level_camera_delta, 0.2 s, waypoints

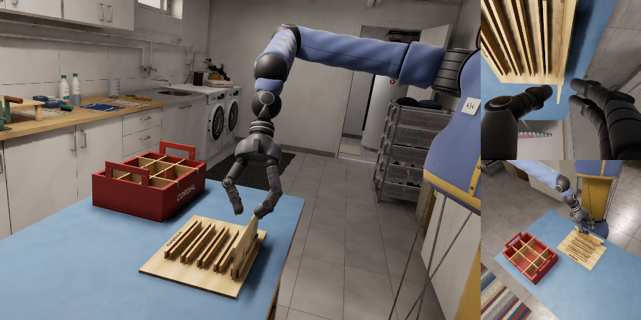R 55 333 739, -8 84 -53, 97 -6 -24, 26, tips 0 -25 176, 15 24 178, -15 24 178. Camera 1330, 3 29 96, 99 -10 0

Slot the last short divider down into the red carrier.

R503502499500499499501t500500500i500500500m500500500
